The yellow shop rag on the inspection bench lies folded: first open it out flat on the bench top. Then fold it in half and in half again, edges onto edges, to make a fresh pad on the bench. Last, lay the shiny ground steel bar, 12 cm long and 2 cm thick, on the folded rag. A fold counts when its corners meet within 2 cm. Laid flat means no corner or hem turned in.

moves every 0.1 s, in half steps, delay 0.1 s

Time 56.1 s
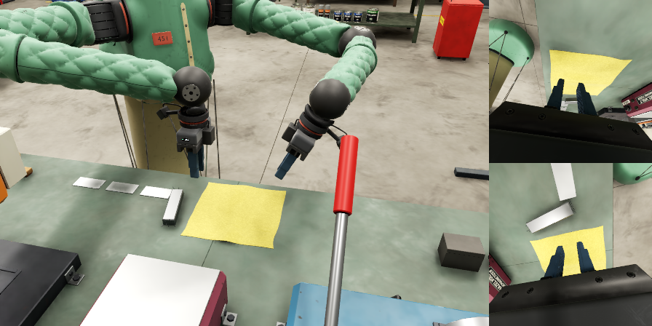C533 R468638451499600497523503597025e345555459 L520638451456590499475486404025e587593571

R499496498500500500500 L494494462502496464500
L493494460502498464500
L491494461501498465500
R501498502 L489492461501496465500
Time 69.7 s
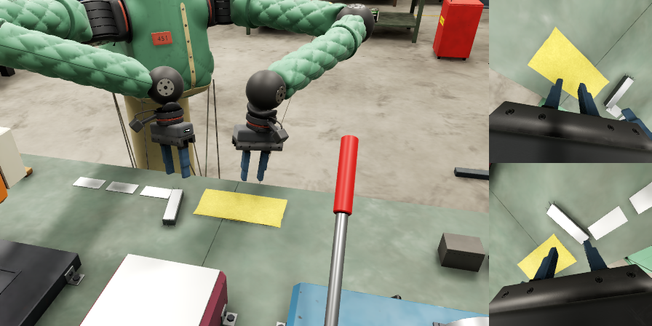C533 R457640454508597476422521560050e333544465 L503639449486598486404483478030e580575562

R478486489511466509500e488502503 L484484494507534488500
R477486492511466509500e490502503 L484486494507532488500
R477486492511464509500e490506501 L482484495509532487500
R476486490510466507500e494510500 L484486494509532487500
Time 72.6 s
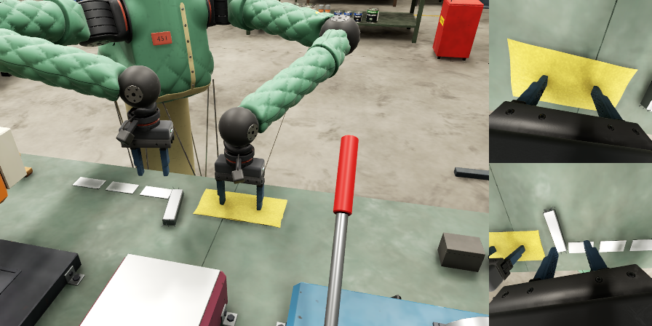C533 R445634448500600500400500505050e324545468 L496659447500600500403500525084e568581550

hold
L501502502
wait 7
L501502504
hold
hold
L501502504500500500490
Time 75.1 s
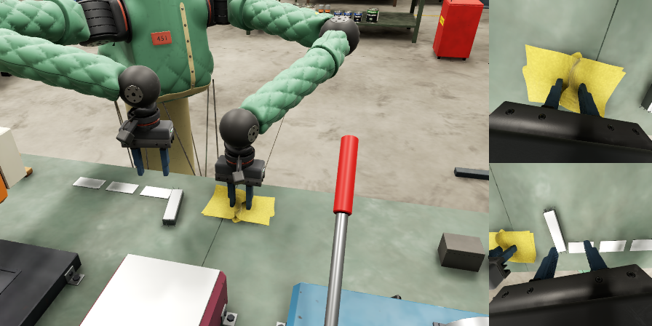C533 R445634448500600500400500505050e324545468 L496659447500600500403500525028e568581550

L501502504500500500490
L501502504500500500490
L501502504500500500490
L501504504500500500492
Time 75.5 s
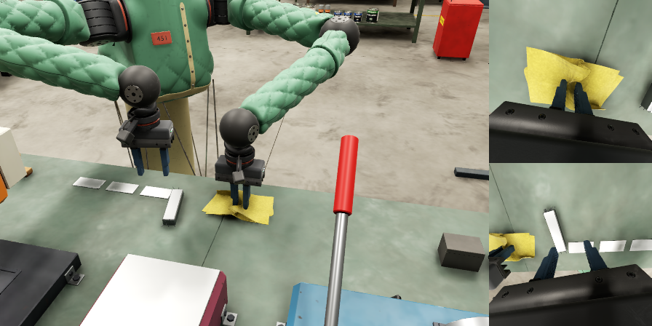C533 R445634448500600500400500505050e324545468 L496659447499600499403500525014e568581550

L501504504500500500493
hold
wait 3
L501502504502500499540
L501502504502500499540
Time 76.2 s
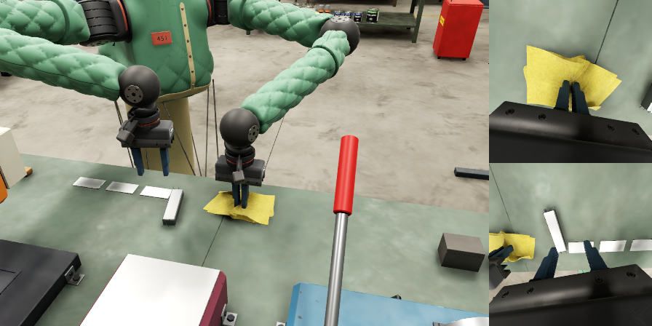C533 R445634448500600500400500505050e324545468 L496659447499600499403500524007e568581550

L501500504500500500540
L501500504500500500540
L501500504500500500540
L499500504500500500540
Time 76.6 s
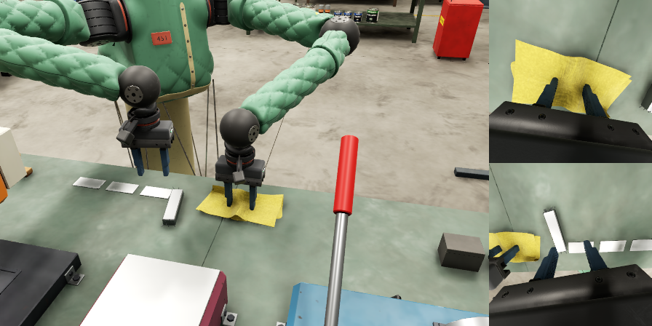C533 R445634448500600500400500505050e324545468 L496659447499600500403500524048e568581550

L501500504500500500530
hold
hold
L501502504
hold
hold
L501500502
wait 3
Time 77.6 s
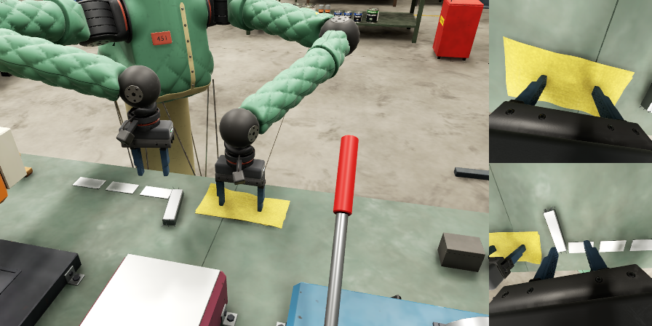C533 R445634448500600500400500505050e324545468 L496659447500600500403500524087e568581550

hold
L501500504
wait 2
L502482506
L503466512
L509462526
L513472540
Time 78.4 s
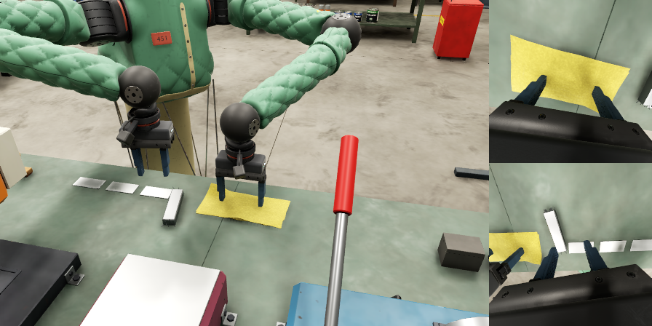C533 R445634448500600500400500505050e324545468 L497655448500600500403500524088e569579551

L509482531
hold
R501498502
hold
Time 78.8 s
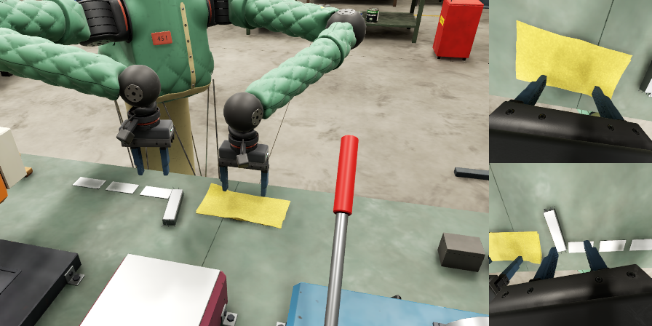C533 R445634448500600500400500505050e324545468 L498652453499600500403500524088e573577554

hold
hold
L503504503499502498476
L505510503499504498500
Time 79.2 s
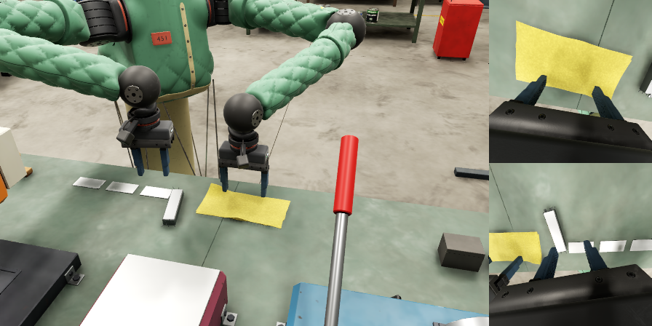C533 R445634448500600500400500505050e324545468 L499652453500600500403500525088e573577554

L505514503500504500500
L505516503
L502516501
L501514502
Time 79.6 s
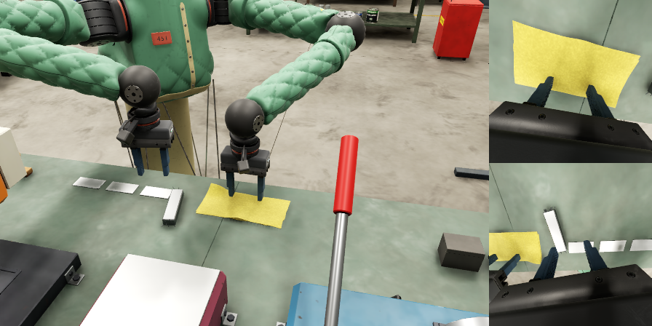C533 R445634448500600500400500505050e324545468 L500656452500600500404500527064e573579554

L499514504
L499512504
hold
hold
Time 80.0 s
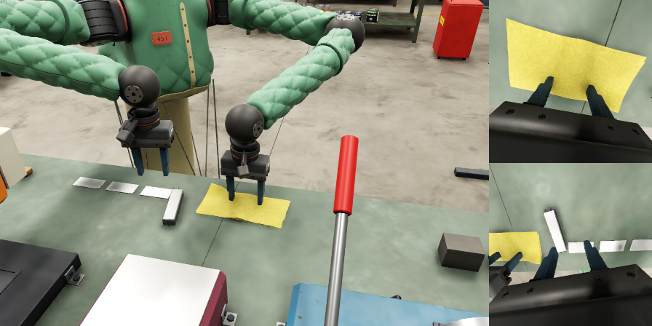C533 R445634448500600500400500505050e324545468 L499659453500600500404500527064e573581554

hold
L501502502500502500490
L501502502500502500490
L501502502500500500490
L501502504500500500490
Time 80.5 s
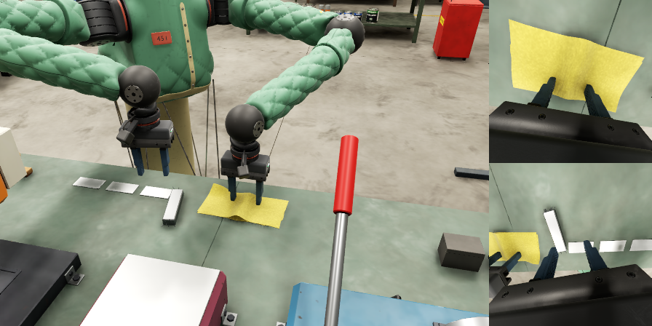C533 R445634448500600500400500505050e324546468 L499659452500600500404500527054e573581554

L501502504500500500490
L501502502500500500490
hold
L501502504499500498490
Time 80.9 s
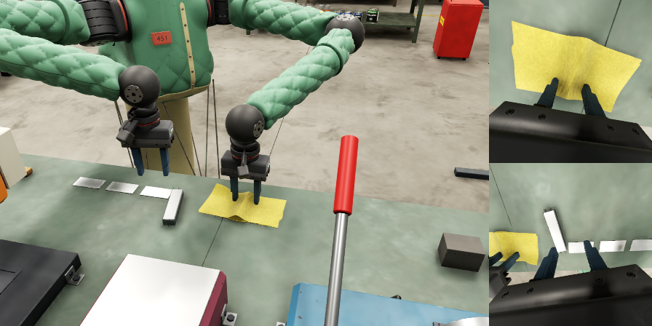C533 R445634448500600500400500505050e324546468 L499659452500600500404500527045e572581554

L501502504499500498490
L499502504500500500490
L499502504500500500490
L501502504500500500490
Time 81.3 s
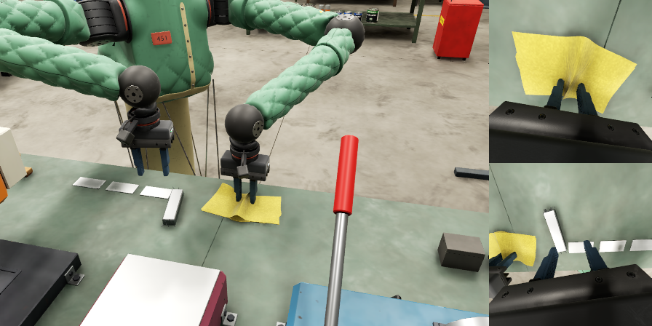C533 R445634448500600500400500505050e324546468 L499659453500600500404500527025e572581554

L501502502500500500490
L501502502500498500492
L501502504500500500492
hold
